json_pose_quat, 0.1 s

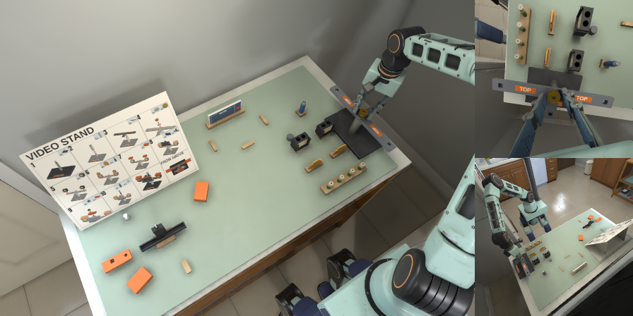R 478 -325 159, 0 1 -100, 92 40 0, 38. Base. Camera 169 357 987, 40 -25 -88, -52 -85 0
{"arm": {"position": [0.478, -0.325, 0.159], "rotation": [0.006, -0.547, -0.837, -0.005], "gripper": 0.038}, "base": [0.000, 0.000, 0.000]}

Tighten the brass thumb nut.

{"arm": {"position": [0.478, -0.324, 0.158], "rotation": [0.006, -0.542, -0.841, -0.005], "gripper": 0.000}}
